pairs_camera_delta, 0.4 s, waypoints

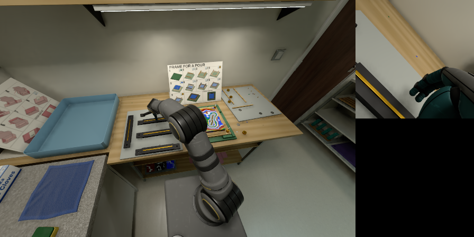R -145 -15 807, 0 66 75, -17 -74 65, 44, tips 13 11 105, 18 67 105, 3 67 105. Base. Head -9 49. Camera 653, 0 -66 -75

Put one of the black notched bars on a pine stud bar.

position x=-7 y=+23 z=+25 rotation rx=+0.2 ry=+0.0 rz=-0.1 grip=-1 thumb thumb_x=+0 thumb_y=+0 thumb_z=+0 index index_x=+0 index_y=+0 index_z=+0 middle middle_x=+0 middle_y=+0 middle_z=+0 | base forward=+0 left=+0 turn_left=+0.0 | head pan=+0.0 tilt=-0.1
